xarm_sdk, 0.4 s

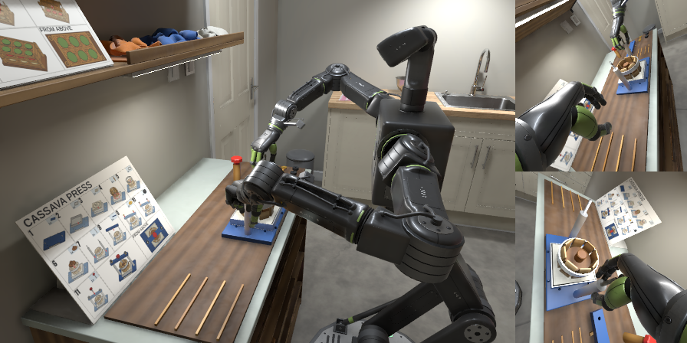R 464 -106 172, -1 1 -100, 61 79 0, 29, tips 15 25 124, 24 69 126, 6 69 125, -10 40 66, -21 39 60. L 391 333 238, 15 -22 -97, -56 79 -26, 35, tips 15 -22 124, 24 -72 125, 6 -72 125, -10 -40 66, -21 -39 60. Base. Camera 161 1078 699, 25 -88 -40, -96 -27 0
right.set_servo_cartesian([463.6, -106.4, 172.4, -179.9, -0.6, 142.4])
right.set_gripper_position(258)
right.move_thumb(14.9, 24.8, 124.4)
right.move_index(23.9, 69.1, 125.7)
right.move_middle(6.2, 68.9, 125.4)
right.move_ring(-9.7, 40.4, 66.3)
right.move_little(-21.0, 39.2, 59.7)
left.set_servo_cartesian([390.7, 332.9, 238.1, -164.9, -0.3, -144.8])
left.set_gripper_position(314)
left.move_thumb(15.0, -21.7, 124.1)
left.move_index(23.9, -72.0, 125.3)
left.move_middle(6.4, -72.2, 125.5)
left.move_ring(-9.9, -40.1, 65.6)
left.move_little(-21.4, -39.1, 59.7)
base.move(0.0, 0.0, 0.0)

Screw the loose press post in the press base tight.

right.set_servo_cartesian([462.8, -107.4, 171.0, -180.1, -0.6, 175.2])
right.set_gripper_position(256)
right.move_thumb(15.6, 24.7, 124.5)
right.move_index(23.3, 69.4, 125.8)
right.move_middle(6.1, 69.4, 125.5)
right.move_little(-20.8, 39.3, 59.8)
left.set_servo_cartesian([391.0, 332.3, 238.0, -165.0, -0.3, -144.8])
left.set_gripper_position(316)
left.move_thumb(14.8, -21.5, 124.6)
left.move_index(23.7, -72.7, 125.7)
left.move_ring(-9.9, -40.2, 65.7)
left.move_little(-20.7, -39.1, 58.9)
base.move(0.0, -0.1, 0.0)
